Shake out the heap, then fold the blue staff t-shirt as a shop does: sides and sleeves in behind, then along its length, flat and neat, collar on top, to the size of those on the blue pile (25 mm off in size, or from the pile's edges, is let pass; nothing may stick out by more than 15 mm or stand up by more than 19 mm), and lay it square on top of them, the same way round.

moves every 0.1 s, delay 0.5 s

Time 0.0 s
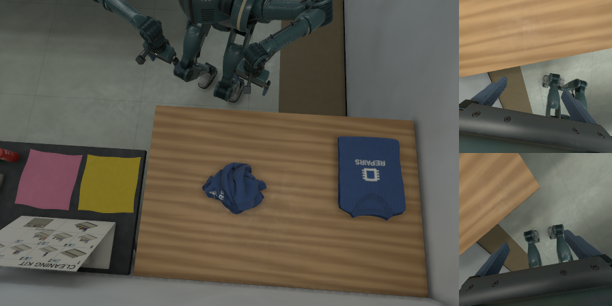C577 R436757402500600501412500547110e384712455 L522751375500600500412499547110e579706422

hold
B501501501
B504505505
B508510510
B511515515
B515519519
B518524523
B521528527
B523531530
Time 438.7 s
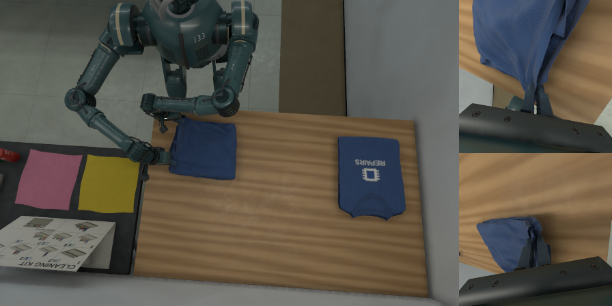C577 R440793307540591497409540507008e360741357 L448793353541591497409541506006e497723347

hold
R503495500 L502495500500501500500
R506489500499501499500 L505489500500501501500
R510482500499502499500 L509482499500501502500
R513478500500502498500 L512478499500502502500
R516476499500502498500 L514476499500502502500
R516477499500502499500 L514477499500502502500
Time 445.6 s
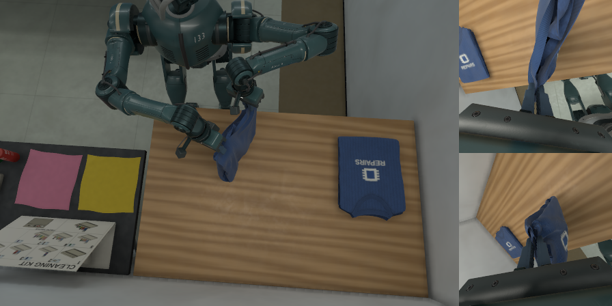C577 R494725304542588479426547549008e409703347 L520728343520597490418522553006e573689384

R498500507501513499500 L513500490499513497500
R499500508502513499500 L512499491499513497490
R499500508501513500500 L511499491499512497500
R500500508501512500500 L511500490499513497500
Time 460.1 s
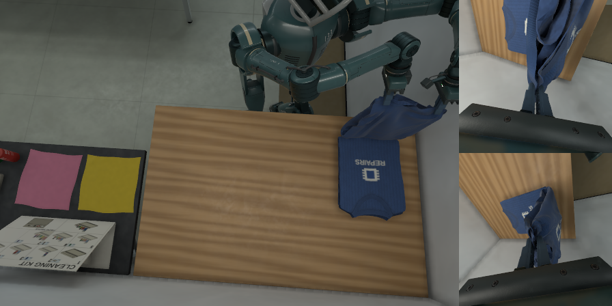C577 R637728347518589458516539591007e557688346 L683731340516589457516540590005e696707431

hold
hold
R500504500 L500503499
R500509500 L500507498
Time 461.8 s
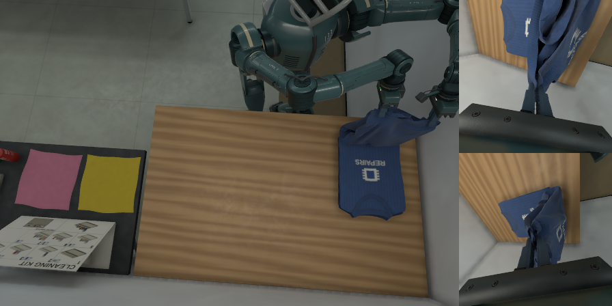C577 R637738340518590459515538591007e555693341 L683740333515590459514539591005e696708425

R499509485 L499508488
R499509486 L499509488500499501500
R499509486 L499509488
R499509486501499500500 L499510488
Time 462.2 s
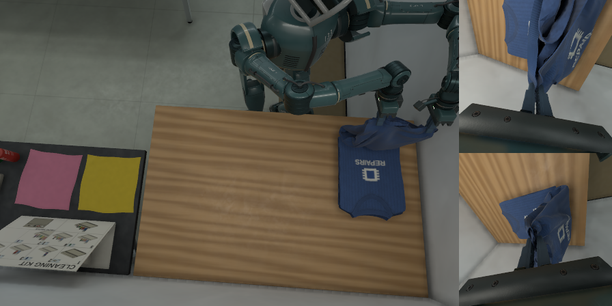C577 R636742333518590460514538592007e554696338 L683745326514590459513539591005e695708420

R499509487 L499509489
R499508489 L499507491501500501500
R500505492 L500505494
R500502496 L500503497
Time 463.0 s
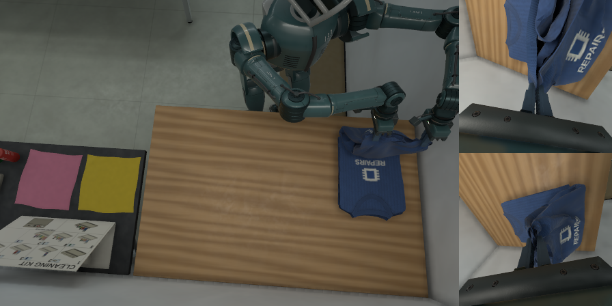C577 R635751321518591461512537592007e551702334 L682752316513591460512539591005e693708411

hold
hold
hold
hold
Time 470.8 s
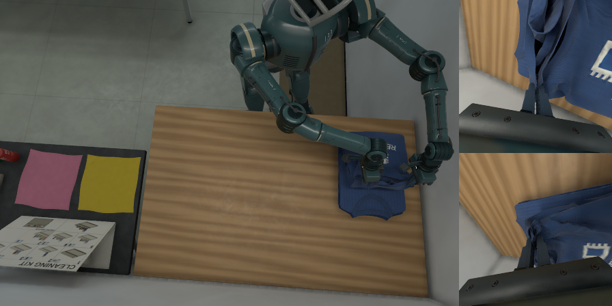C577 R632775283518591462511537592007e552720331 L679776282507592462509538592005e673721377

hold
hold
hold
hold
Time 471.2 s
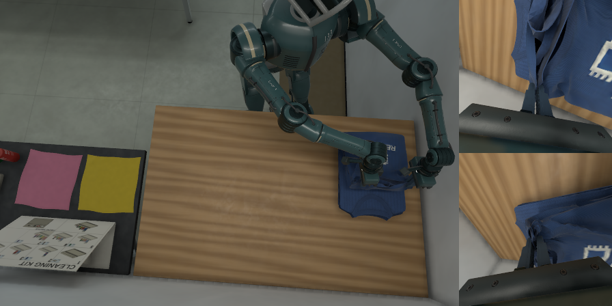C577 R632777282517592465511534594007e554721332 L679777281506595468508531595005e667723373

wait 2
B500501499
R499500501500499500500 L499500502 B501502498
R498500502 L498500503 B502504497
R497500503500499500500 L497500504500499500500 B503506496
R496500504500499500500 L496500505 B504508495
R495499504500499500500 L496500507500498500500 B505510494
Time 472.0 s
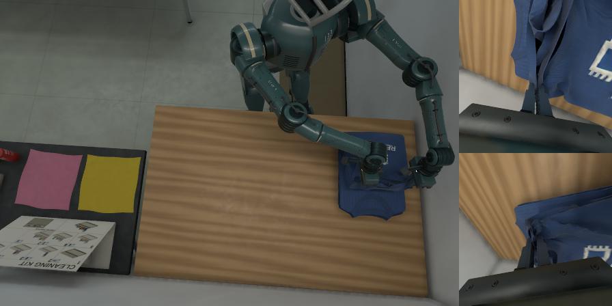C577 R632777282517592465511534593007e554722332 L679777281506595468508532595005e667723373

R495500504500498500500 L494500507 B506512493
R494500505 L494500508500498501500e508493508 B506512492
R494500506500499500500 L494499508 B506513491
R493499506500498500500 L493499509501498500500 B507513491
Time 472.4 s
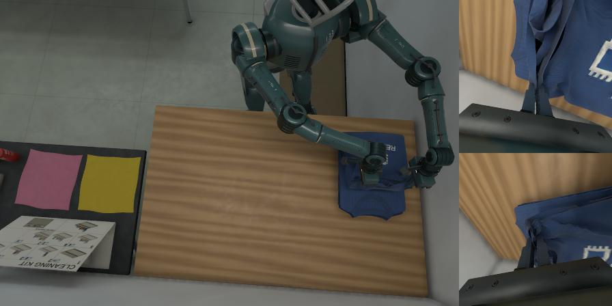C577 R632777282517592465510534593007e553721331 L679777281506595468508532595005e671722373

R494500506 L493500509501498500500 B507514491
R494501505501498500500 L494500509500498500500 B507514491
R493500506 L494499509 B507514491
R493499506500498500500 L493500509500498500500 B507514491
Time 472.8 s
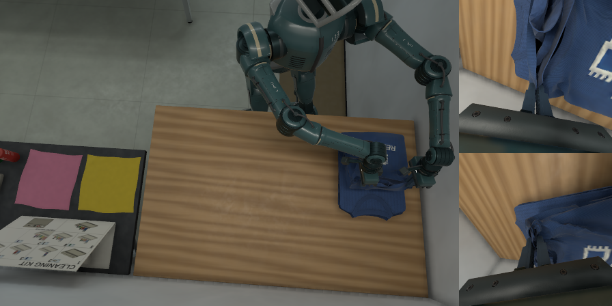C577 R632777282517592465510534593007e552720328 L679777281506595468508532594005e678720373

R494500505500498500500 L494500508 B506513492
R495500505 L495500507 B506512492
R495500505500499501500 L495500507500498501500 B505510493
R495500503500498501500 L495500506 B505509494
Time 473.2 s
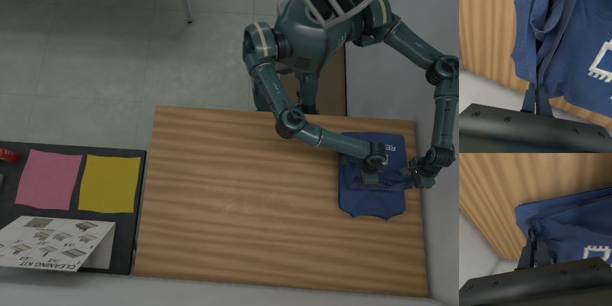C577 R631777282517592465510534594007e551719326 L679777281506595468508531595005e687718372

R496500503 L496500505 B504508495
R497500502 L497499503 B503506496
R498500501 L499500503501499500500 B502504497
hold
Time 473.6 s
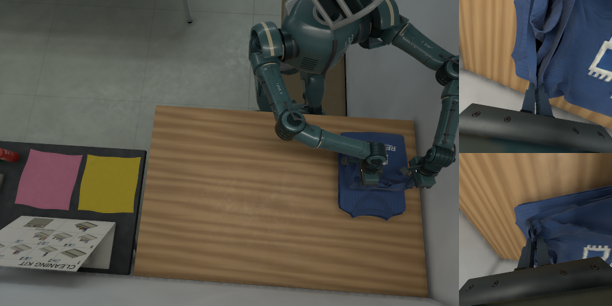C577 R632777282517592465510534594007e551718324 L679777281506595468509532594005e694717371

hold
L499500500
hold
hold
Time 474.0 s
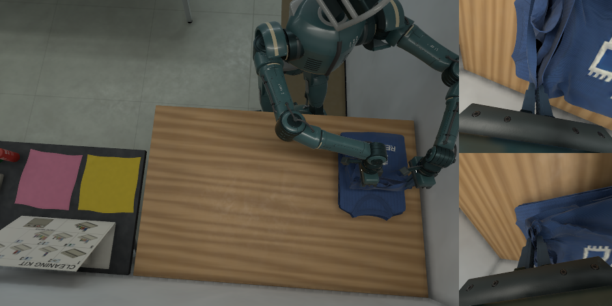C577 R631777282517592465510534594007e551718323 L679777281505595468509532594005e698717369

hold
hold
hold
R500501498501500501500 L500501498
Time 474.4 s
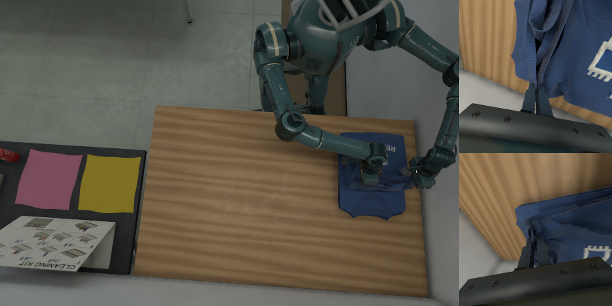C577 R631777282517592465511534593007e551718323 L678777281505595468508531595005e699717369

R500503497 L500503497501500501500
R500505495502500502500 L500505495502500501500
R499507494503500502500 L500506493503500501500
R499507494504500502500 L500507493503500501500
R499507493504500503500 L500507493502500501500
R499507494503500503500 L501507494502500501500
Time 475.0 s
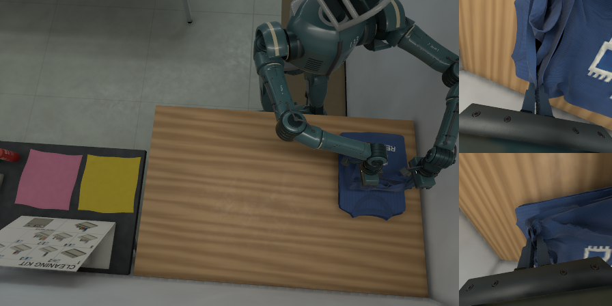C577 R631777281516593465510533594007e551718323 L678778280505595469508531595005e698717369

R500508495503499502500 L500508494503500501500
R499509495503500502500 L500508494
R499509495503500502500 L500508494502500500500
R499508495502500502500 L501509495
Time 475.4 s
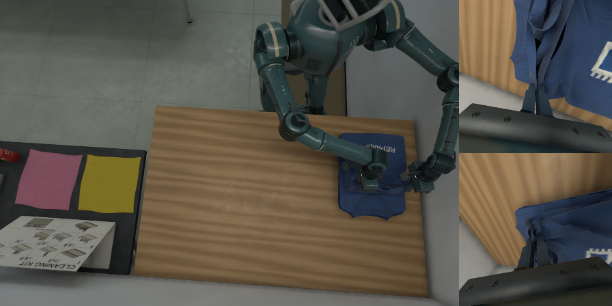C577 R631780278513594470510529595007e554720324 L678780277503596472508527596005e695719365

R499509495502500502500 L500509496502499500500
R499509495503500502500 L500509496502499500500
R499509496503500502500 L499509496502500501500
R499507497 L500507497
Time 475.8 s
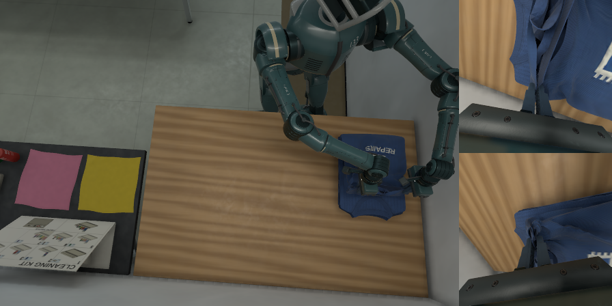C577 R631783276510596474508525597007e559723325 L679784275502597475508524597005e691722362

R499505499501500501500 L501505498501500500500
R499502499
hold
L500500500
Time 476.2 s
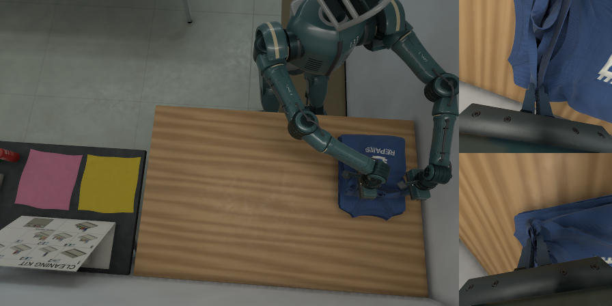C577 R630787274507597478508521597007e563726326 L678788273502598478507522597005e687725359

R500500500
hold
hold
R500501499 L500501498499500500500
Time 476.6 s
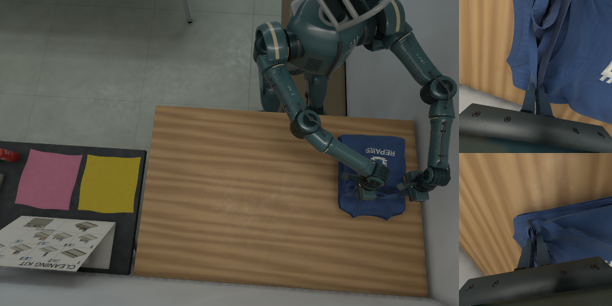C577 R630789273506598480507520598007e566727327 L679789272501598479507520598005e684727358

R500502497499500499500 L500502496
R500502497498500499500 L500503496498500500500
R499502497498500500500 L499502496
R500501498498500500500 L500501498498500500500
L500500499499500500500
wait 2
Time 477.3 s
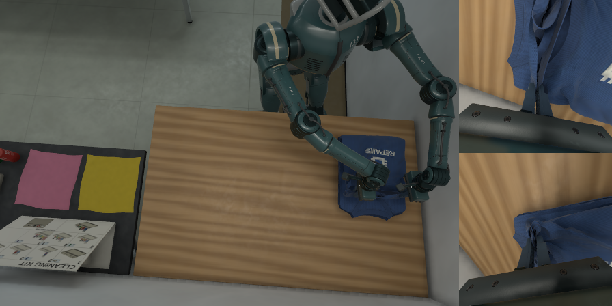C577 R630790273506598479508521598007e566728327 L679790271501598478507522597005e684727357

hold
hold
hold
R499500500500500500540 L500500500500500500540
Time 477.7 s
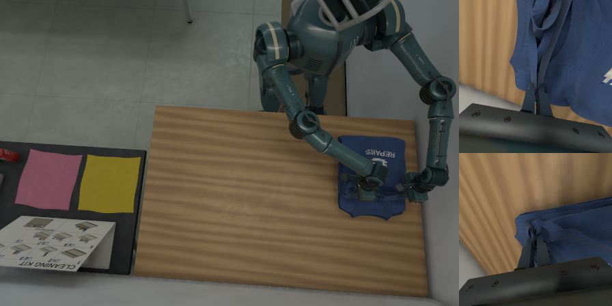C577 R630790272506597476508523597007e565728327 L679790270501597476508524597005e684728358

R499500500500500500540 L500500500500500500540
R500500500500500500540 L500500500500500500540
R501500500500500500540 L500500500500500500540
L500500500500500500535
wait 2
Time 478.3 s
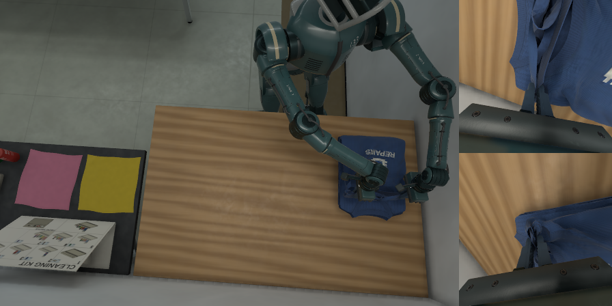C577 R630790272506597476508523597014e565728327 L678790270501597476508524597011e684727357

hold
hold
hold
hold
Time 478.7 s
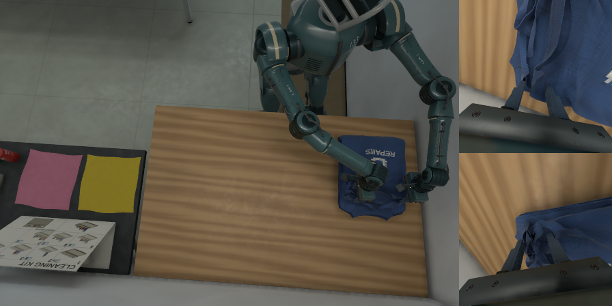C577 R630790272506597476508523597050e565728327 L678790270501597476508524597047e684727357

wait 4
R500497497499500499500 L499497497499500500500
R499493495497500499500 L499493494497500500500
R499489493495500499500 L499488493495500499500
R500486494494500498500 L499485494493500499500
R500484496494500498500 L498484496493500500500
R499483497495500499500 L497484497495500500500e507488505
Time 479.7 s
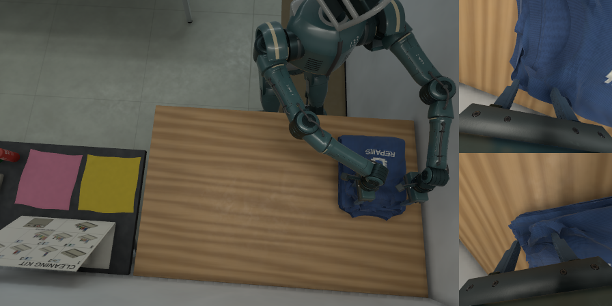C577 R630790272506597476508523597063e565728327 L678790270501597476508524597064e684727357

R500486498496500499500 L497486498496500500500
R500490499497500499500 L498490499497500500500
L499495500
R500499500
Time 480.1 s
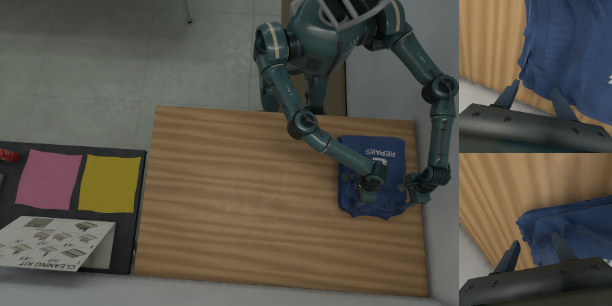C577 R630786270509595470508529595063e562725326 L678786267502595469508531595064e686725358

hold
hold
R500502499501500500475 L500503500501500500474
R501504499 L501506499
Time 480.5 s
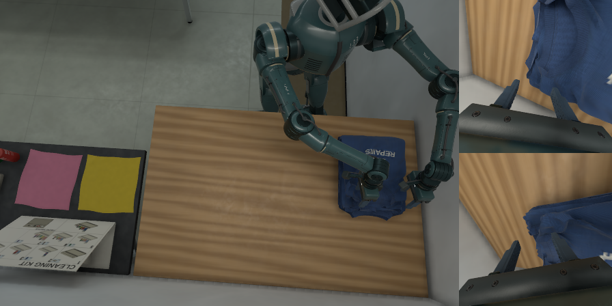C577 R630780269510593464509535593063e559721325 L677780267502593463508537593064e689721360

R501507499501500501500 L502509498501500500500
R501508498502500502500 L502510499502500500500
R502509497502500502500 L502511499503500501500
R502509497502500501500 L502511498
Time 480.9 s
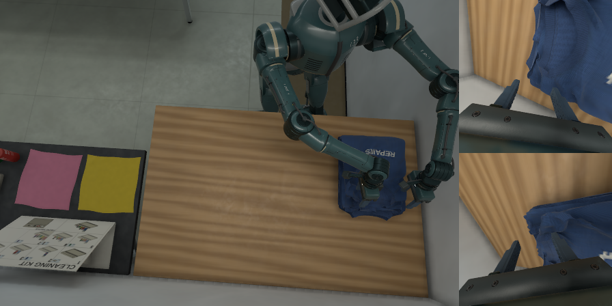C577 R630780269510593464509535593063e559721325 L677779267502593463508537593064e689721361

R501509498502500501500 L502512498502500500500
R501508497502500502500 L503511498502500500500
R501507498 L502509498502500501500
R501505499501500501500 L502507499
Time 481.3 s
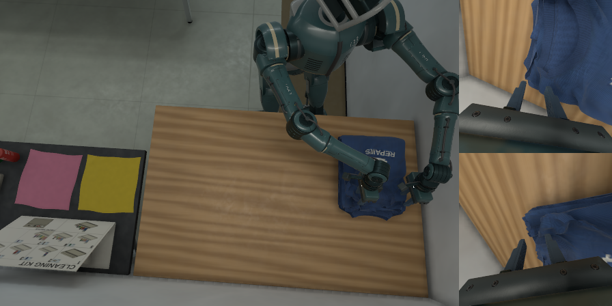C577 R630783268508594466508533594038e561723326 L677783266502594465508534594038e687723359

R500503499
hold
hold
L500500500
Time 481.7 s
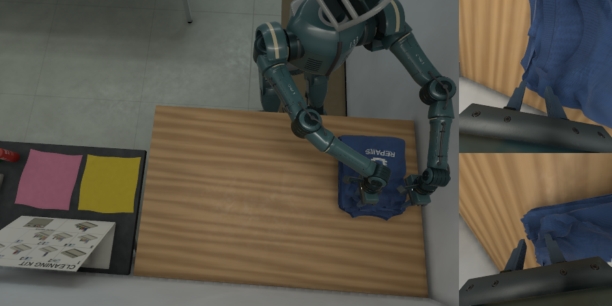C577 R631786267506595469508531595038e566726328 L678788265501595468508532595038e683727357

R500500500 L500501500
R499503501501501500500 L500504500501500500500
R498508502502501500500 L500507500503500500500
R497513503503500501500 L500511499504500500500
R496515503504500501500 L500514498504500500500
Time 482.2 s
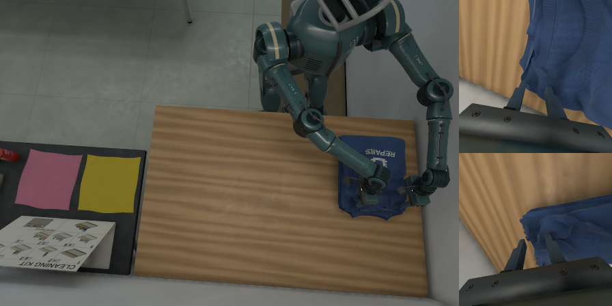C577 R631787266506595470507530595038e568727329 L679789265501595469508531595038e682728356

R497514504504500501500 L501513499503500500500
R497510503 L500510500503500500500
R499505501501500500500
R499502500
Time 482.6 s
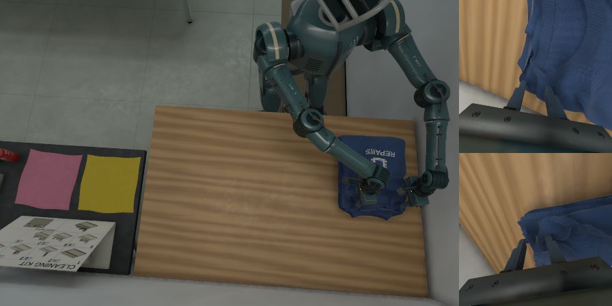C577 R630790267505596471508528596038e569728329 L679791265501596472508528596038e680729355

L501501500
hold
hold
hold
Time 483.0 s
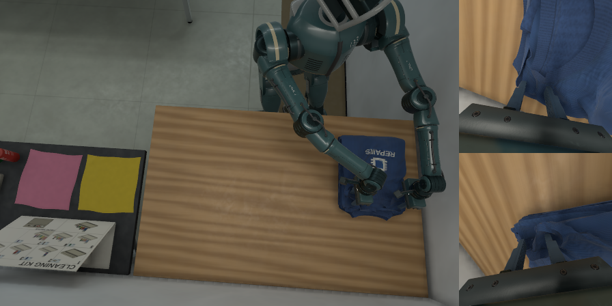C577 R629794268504597476508524597038e569731329 L679796264500597476508524597038e671734352

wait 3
R500499500496500499494 L502499499496500499493
R500498502493500499500 L501497501492500499500
R500499503495500499500 L500498504
L499499503498500501500
hold
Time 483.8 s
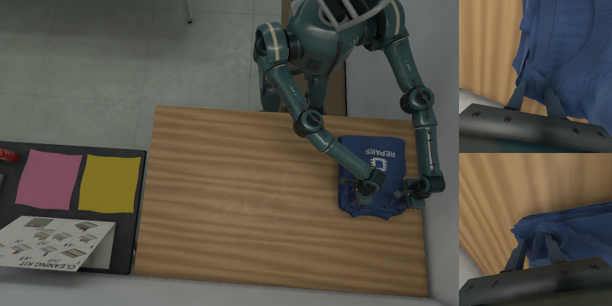C577 R629795268504597476508524597038e570731329 L679796264501597476508524597038e669734352

hold
hold
hold
hold
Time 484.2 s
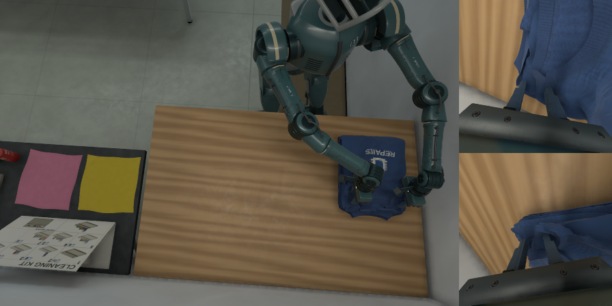C577 R629794269506595470508530595032e564730327 L679796265502595469508530595038e681732356

R501501502500500500494 L500501501500500500495
R501502503 L500501502
hold
hold
L500500500
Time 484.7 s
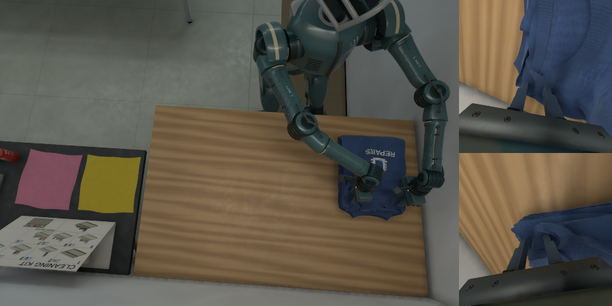C577 R629795269506595470508530595032e564730327 L679795265501595469507531595031e681732356

hold
hold
hold
R500502501502500500494 L500503502502500500495
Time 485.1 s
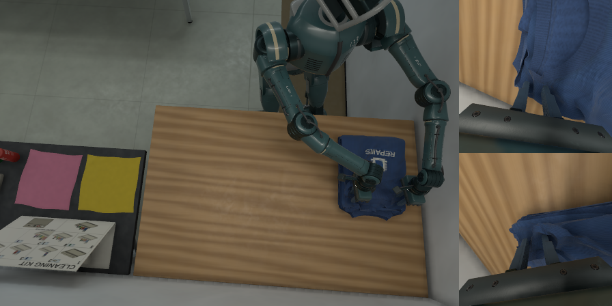C577 R629795270506595470508530595026e564730327 L679796266501595469507531595026e682732357

R500505503503500501500 L500505503504500500500
R500504503503499501497
R500501501501500500490
R500500500500500500500
R500501499500500500510
hold
R500500500
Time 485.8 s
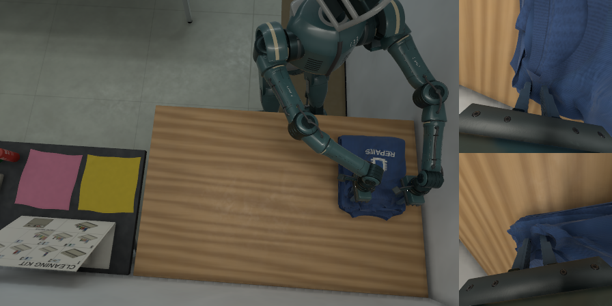C577 R629796270505596472508528596020e565731327 L679797266501596472508528596020e681732356

hold
hold
hold
hold
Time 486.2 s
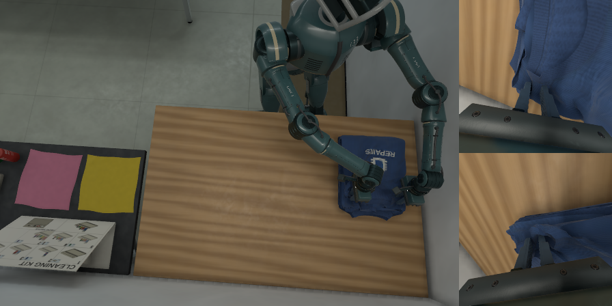C577 R629796271505596473508527596015e565731327 L679797266501596472507527596020e680732356

hold
R500500500500500500492 L500501501500500500494
R500501501 L500502502
R500501502 L500502502
R500501502
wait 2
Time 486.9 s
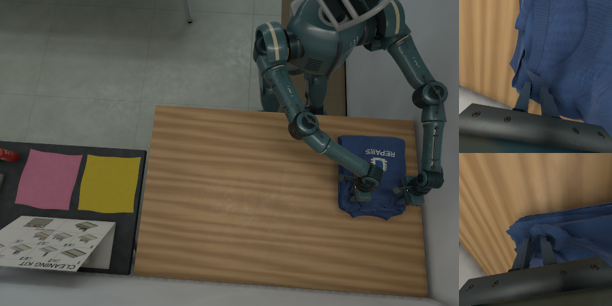C577 R629796271505596473508527596020e565731327 L679797267501596472508527596020e680732356

hold
hold
R500500500500500500494 L501502501500500500493
R500500501500500500494 L501502501500500500493
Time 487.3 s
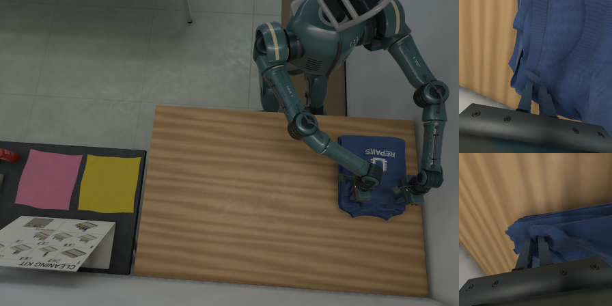C577 R629797271505596473508527596012e564731327 L679797267501596472508528596014e681732356

R500501502500500500495 L500503502501500500494
L500503502
R501501501
R501501502 Le502497501
L500503501
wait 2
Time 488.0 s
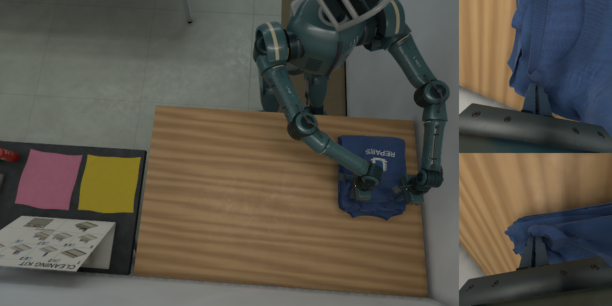C577 R629797272505596473508527596003e564731327 L679798268501596473508527596003e682732357

hold
hold
R500498499 L500499501
R500494499 L500496501
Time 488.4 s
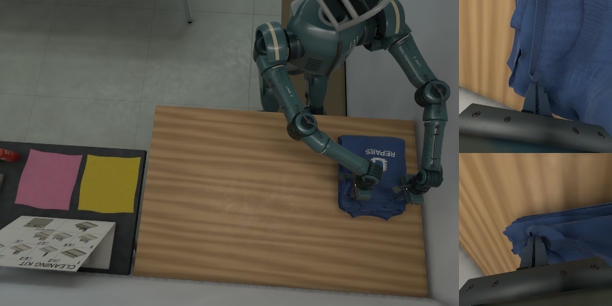C577 R629797272505596473508527596002e564731327 L679798268501596473508527596003e682732357

R500490499 L500492499
R499488497 L500489497
R498490496499500500500 L500489495499500500500
R498492494498500500500 L500491494497500500500
R498494492497500500500 L500492492496500500500
R498495490496500499500 L501493490496499500500
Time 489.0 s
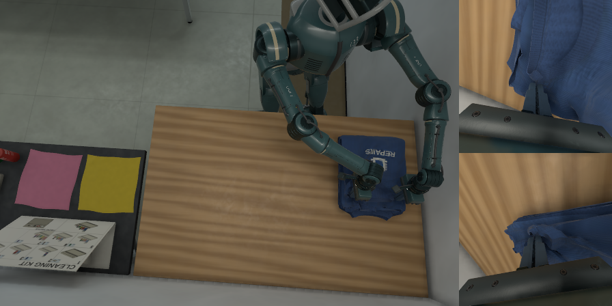C577 R629795272505596473508527596002e564730327 L679797268501596473508527596003e683731357

R498497490496500499500 L500496490497500500500
R498498492 L500498492497500500500
R499499496499500500500
R500500499499500500500
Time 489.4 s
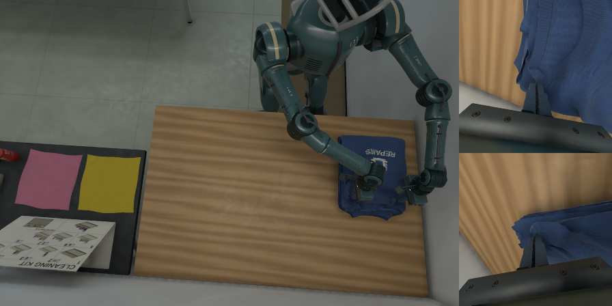C577 R629791270506596471508529596002e563728326 L679792266501596470508529595003e682730357

hold
hold
hold
hold
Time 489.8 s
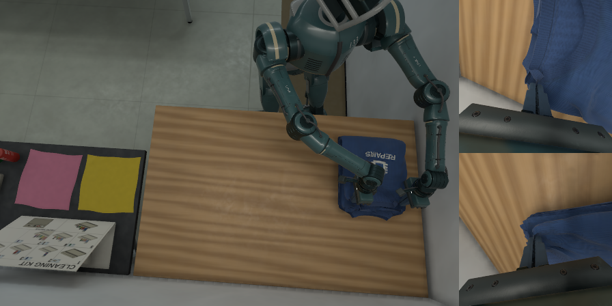C577 R628790266506594467508532594002e563727326 L679791262501594466507534594003e680730356

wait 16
L500500499
R500500498499500500500 L500500497
R500500496 L500501496499500500500
R499501493498500499500 L499501494497500500500
R499501491497500499500 L500501492497500500500
R499501490497500499500 L500501491497500500500
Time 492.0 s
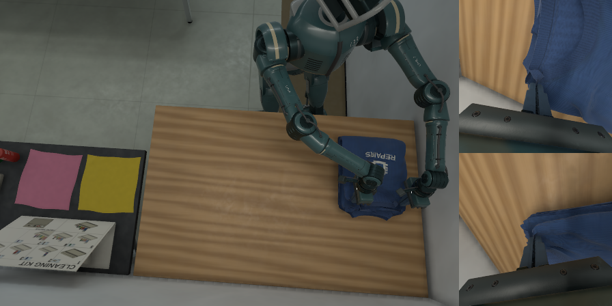C577 R628790266506594466508533594002e562727326 L679791262501594466507534594003e680730356

R500501491497500499500 L499502491497500499500
R499501490496500500500 L500502491496500499500
R499501490496500500500 L499501490496500500500
R499501491497500499500 L500500490497500500500
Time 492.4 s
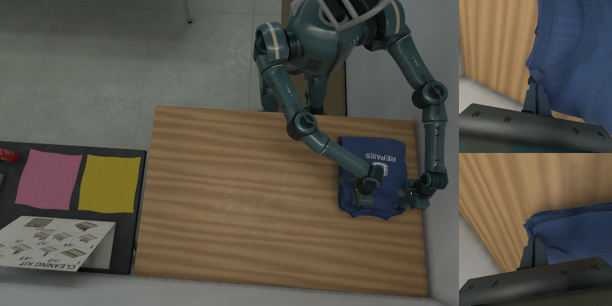C577 R627790264507593464508535593002e563728326 L679791260501593463507536593003e679731355

R499501491497500499500 L499501491497500500500
R499500492497500500500 L499501493497500500500
R500500495498500500500 L500501495
hold
